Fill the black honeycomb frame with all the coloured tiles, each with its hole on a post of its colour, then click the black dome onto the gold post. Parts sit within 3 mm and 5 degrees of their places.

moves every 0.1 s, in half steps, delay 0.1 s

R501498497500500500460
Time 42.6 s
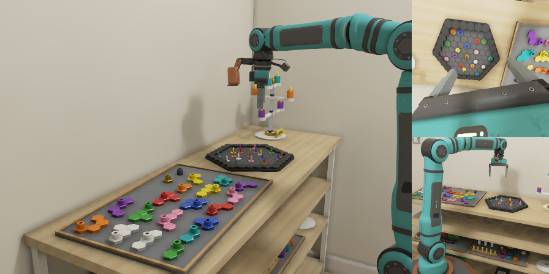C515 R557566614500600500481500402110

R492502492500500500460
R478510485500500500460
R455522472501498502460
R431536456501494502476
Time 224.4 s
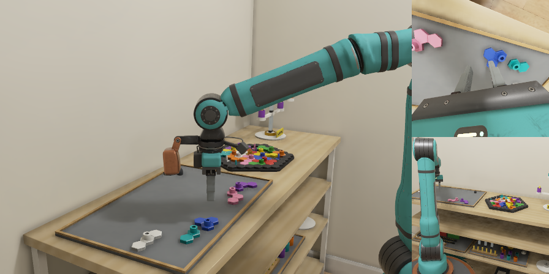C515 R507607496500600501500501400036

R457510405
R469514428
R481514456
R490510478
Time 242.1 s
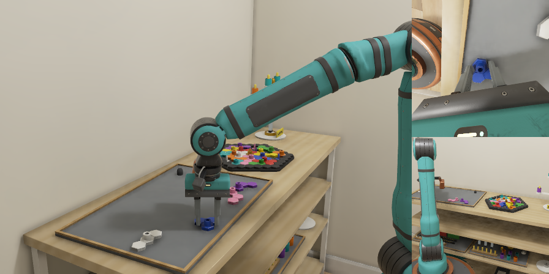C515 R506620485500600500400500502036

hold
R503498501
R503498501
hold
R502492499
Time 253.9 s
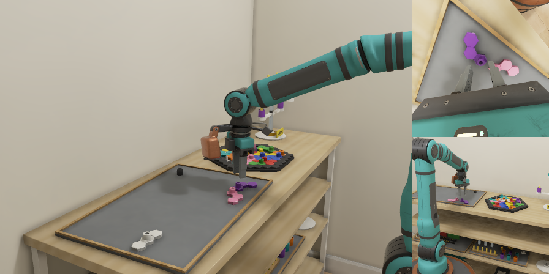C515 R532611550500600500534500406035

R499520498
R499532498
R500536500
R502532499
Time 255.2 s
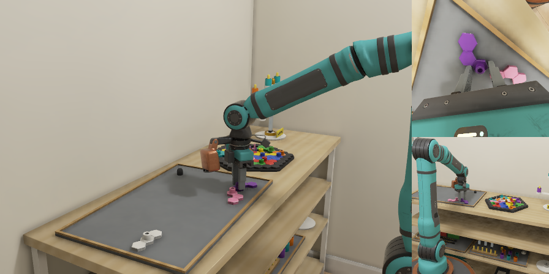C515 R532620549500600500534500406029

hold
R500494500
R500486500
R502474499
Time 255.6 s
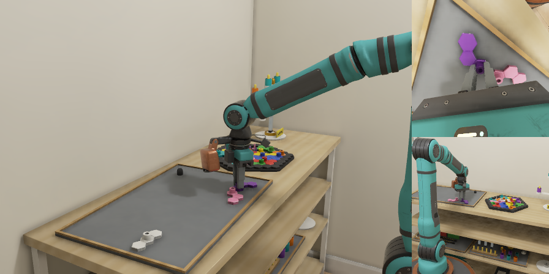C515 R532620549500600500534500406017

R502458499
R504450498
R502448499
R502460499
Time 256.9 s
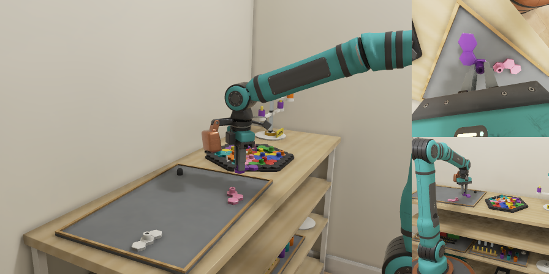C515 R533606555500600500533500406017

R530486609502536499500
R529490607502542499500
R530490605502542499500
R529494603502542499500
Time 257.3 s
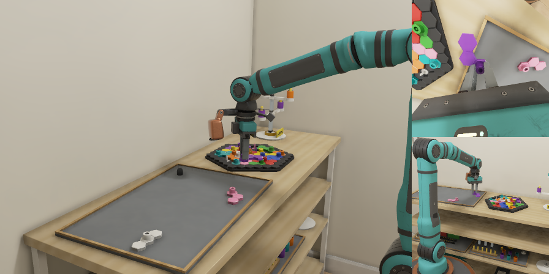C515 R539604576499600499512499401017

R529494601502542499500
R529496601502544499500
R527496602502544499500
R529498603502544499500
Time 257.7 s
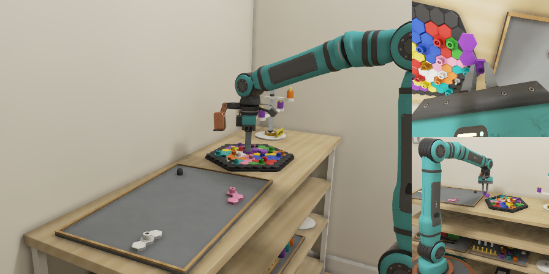C515 R544603596499600499484499401017

R529498601502542499500
R529500601502542499500
R529500601502542499500
R530502605502542499500
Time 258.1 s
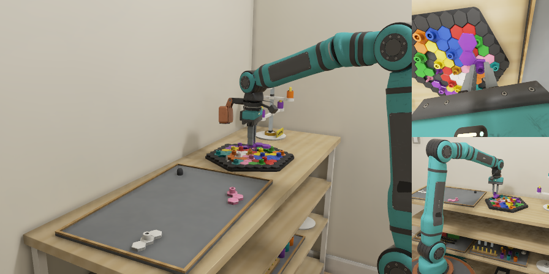C515 R549603615499600499457499410017

R530502609502540499500
R531508611502530499500
R530514609502518499500
R525518587
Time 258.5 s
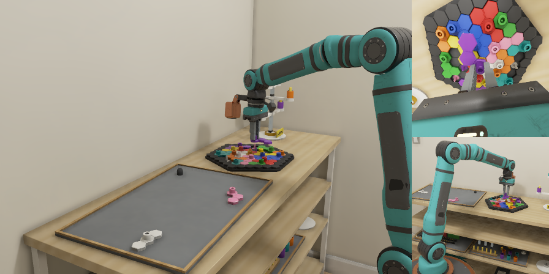C515 R555604636500600500436499423017

R518520562
R509516531
R504510514500500500500
R501502502
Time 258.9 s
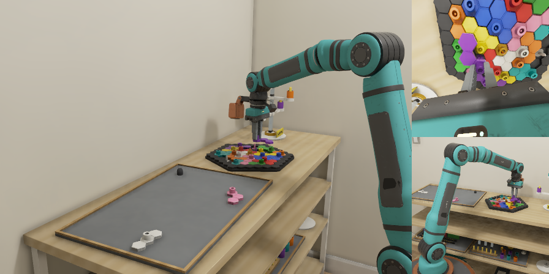C515 R559609650500600500433500426017

R502498499
hold
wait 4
R500496496
hold
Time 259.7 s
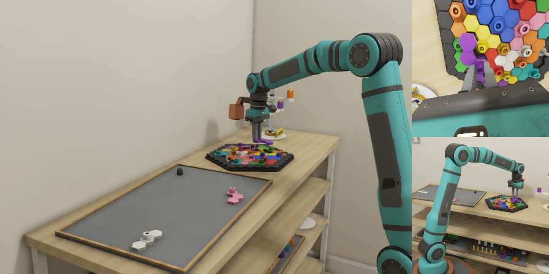C515 R559609650500600500433500426017

hold
hold
R502508499
R502518499500502500500
R502530499
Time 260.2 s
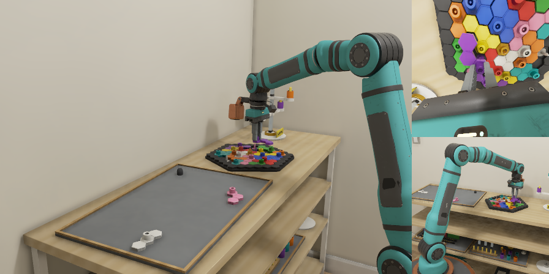C515 R559610650500600500433500426017

R501532497
R501532497
R501528497
R501522497
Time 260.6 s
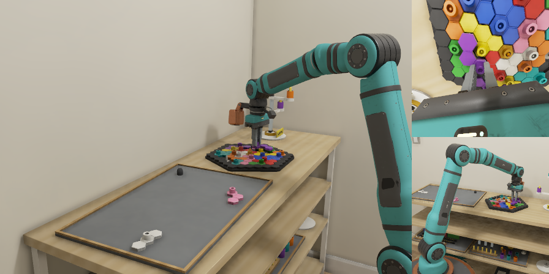C515 R559616650500600500433500426017

R501516497
R501510497
R502506499
hold
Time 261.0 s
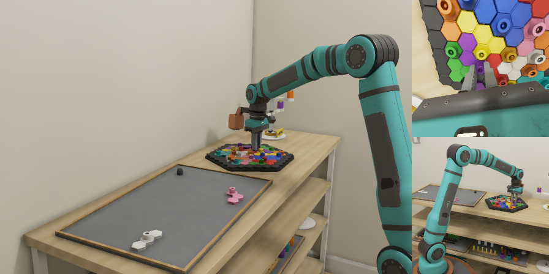C515 R559620650500600500433500426017

hold
R502498499500500500510
R501498497500500500509
hold
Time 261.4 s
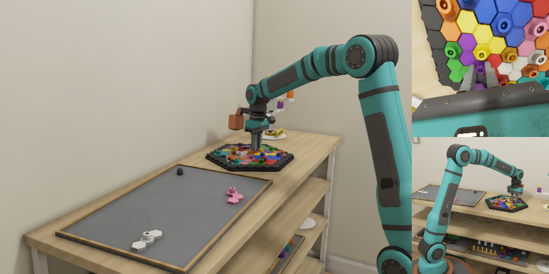C515 R559621650500600499433500426027

hold
R502494499
R502480499
R500462496
R498450486
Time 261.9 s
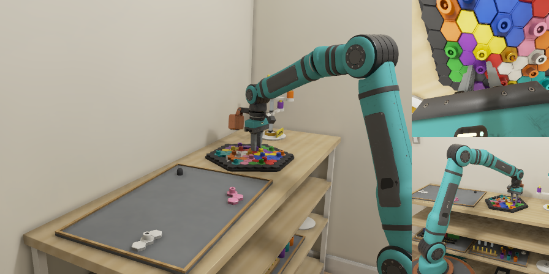C515 R559620650500600499433500426026

R494448470503500501510
R484454439501496502500
R475462408500490500500
R468474387500480500500
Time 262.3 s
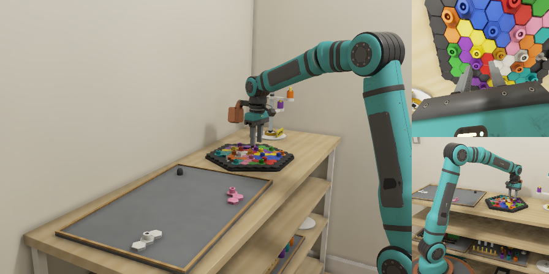C515 R557611645500600500433500426036

R467486379500472500500
R466496377500466500500
R465500375500464500500
R465500375498462501500
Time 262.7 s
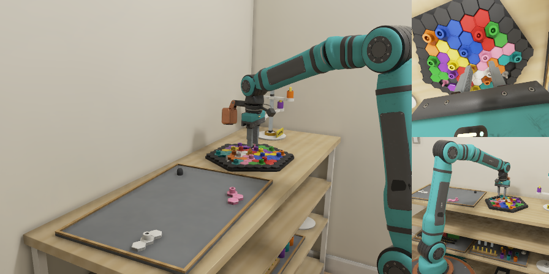C515 R551608623500600501446501416036

R467498375498462501500
R468498376498462501500
R468498376498462501500
R466498377498462501500
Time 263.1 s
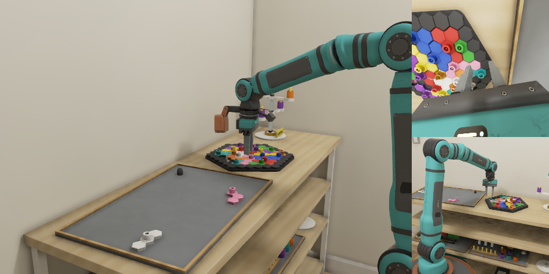C515 R544608600500600500469501405036

R465496375498462501500
R465494375498462501500
R465492375499462503500
R465494375499466503500
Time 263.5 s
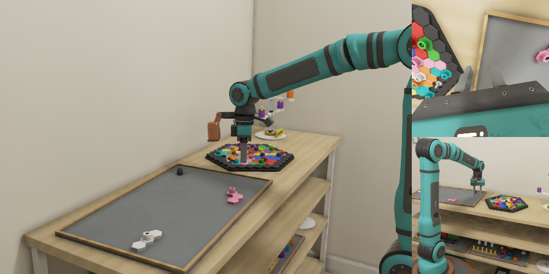C515 R537608576500600500494500400036

R465494375498470501500
R467498379500480500500
R468500385500488500500
R474508406
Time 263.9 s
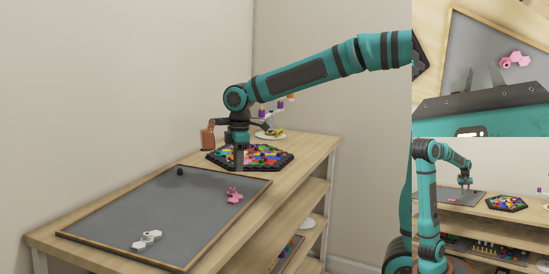C515 R531608553500600501514501401036

R482514434
R488514464
R495508483
R499504494498500501500
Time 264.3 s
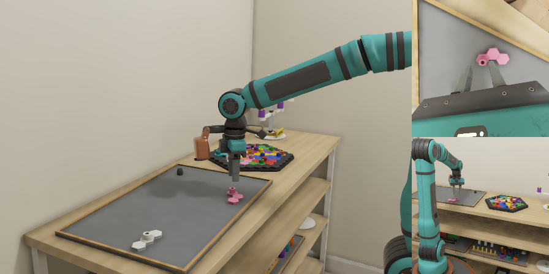C515 R527610539500600501516501401036

R501500497
hold
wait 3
R503500501
hold
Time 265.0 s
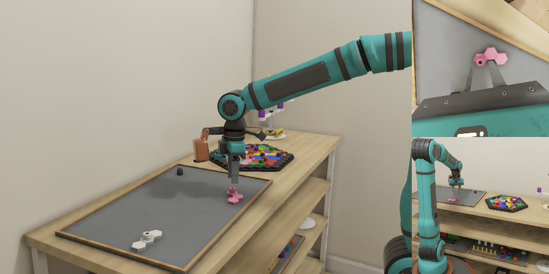C515 R526611538500600500516500401036

hold
hold
R500508500
R499518498
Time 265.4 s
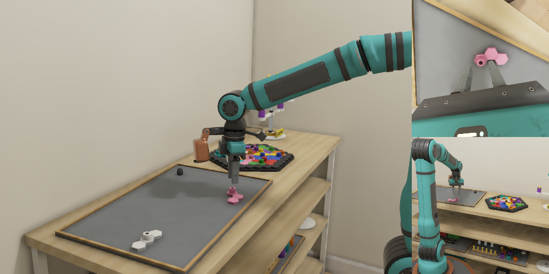C515 R526611539500600500516500401036

R499530498
R499534498
R500532500
R500524500
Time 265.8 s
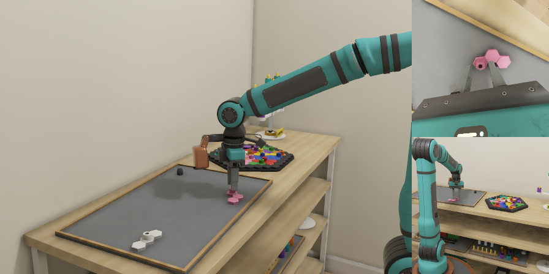C515 R526617539500600500516500401036

R502514499
R504508498
hold
R502500499
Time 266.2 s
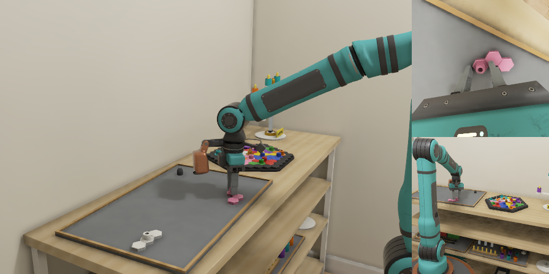C515 R526620539500600500516500401036

hold
R500498500500500500464
hold
hold
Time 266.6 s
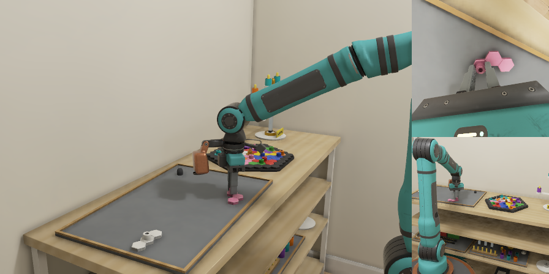C515 R526620539500600500516500401018

hold
R502494499
R502486499
R502472499
R502458499
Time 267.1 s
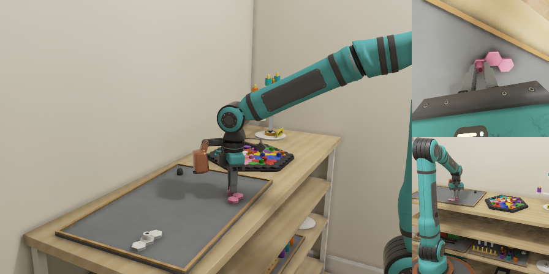C515 R526619539500600500516500401017

R502450499
R502448499
R502460499
R502478499
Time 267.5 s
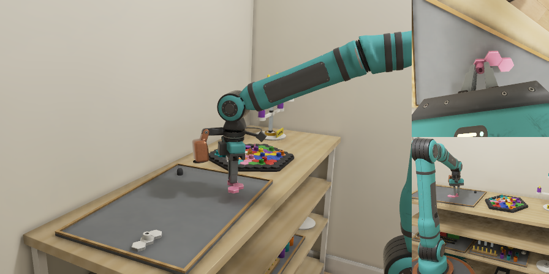C515 R526610539500600500516500401017

hold
hold
hold
R505490515
R511482535
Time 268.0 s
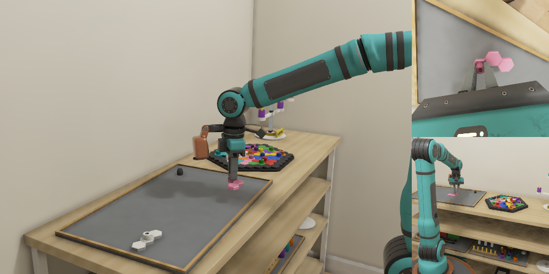C515 R526609539500600500516500401017

R519478568500504500500
R526478595500508500500
R530482614500518500500
R533486621500526500500
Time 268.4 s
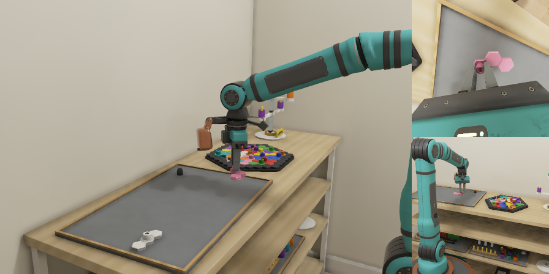C515 R530605553500600499512499401017

R534492623502534499500
R534492623502538499500
R534494623502540499500
R534494623502540499500
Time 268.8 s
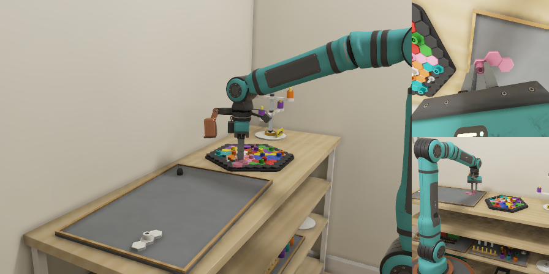C515 R536604576500600499490499401017

R534496623502538499500
R534496623504538498500
R534496623502540499500
R534496623502540499500
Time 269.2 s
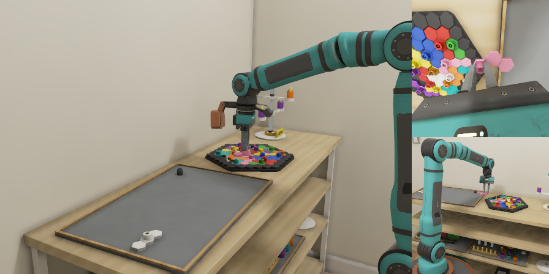C515 R542603600500600499465499406017

R532498624502540499500
R532500624502540499500
R534500623502540499500
R534500623502540499500
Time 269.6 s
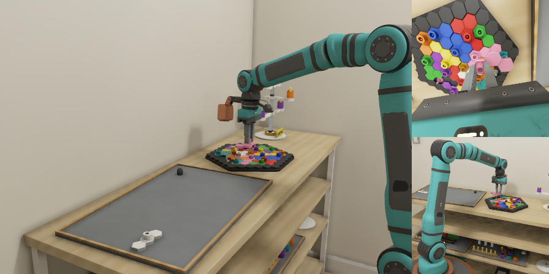C515 R548603623499600499441499419017

R534502623502536499500
R531504622502528499500
R532508619502518499500
R530512614502510499500
